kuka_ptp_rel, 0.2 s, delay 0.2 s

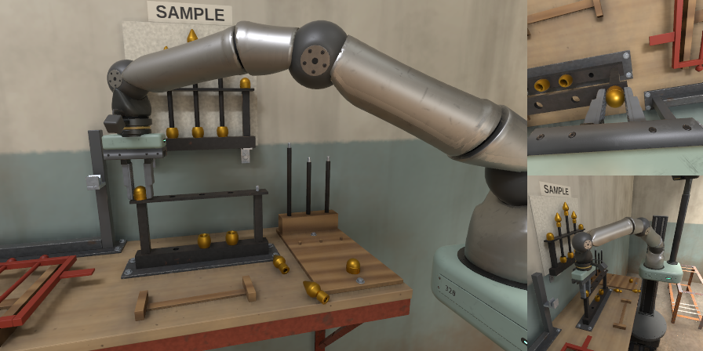R joints 16 56 -22 46 18 81 64, 672 -282 159, 0 0 -100, 100 -8 0, 26. Torso joints 479. Base. Camera 550 364 312, -21 -96 -19, -98 21 -1

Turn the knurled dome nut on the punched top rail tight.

PTP_REL {A1 -0.01, A2 0.00, A3 -0.01, A4 0.01, A5 0.01, A6 0.00, A7 0.05}
GRIP(39.5)
